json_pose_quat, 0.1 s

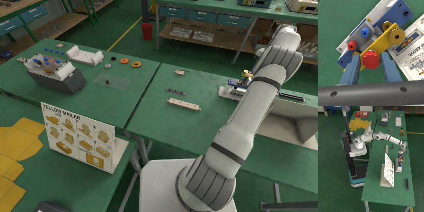R 629 -453 222, 0 0 -100, -87 -48 0, 35. Base. Head -2 53. Camera -2 147 764, 60 -2 -80, -4 -100 0
{"arm": {"position": [0.629, -0.453, 0.222], "rotation": [0.001, 0.862, -0.507, 0.001], "gripper": 0.035}, "base": [0.000, 0.000, 0.000], "head": [-0.036, 0.932]}

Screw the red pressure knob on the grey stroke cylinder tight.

{"arm": {"position": [0.629, -0.453, 0.223], "gripper": 0.000}, "head": [-0.034, 0.932]}
